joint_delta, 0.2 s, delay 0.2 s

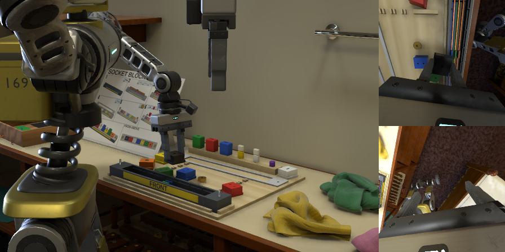R joints -3 114 32 113 -56 104 -145, 312 -345 1229, 0 0 -100, 0 -100 0, 110. L joints 66 105 -104 133 71 -52 -23, 227 371 887, 8 -11 -99, -82 -57 0, 38. Torso joints 474. Base. Camera 273 -1180 1361, 0 97 -24, 100 0 0

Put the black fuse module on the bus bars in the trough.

R500501501498501501499500 L446678438534494607427495 T499 B500500500
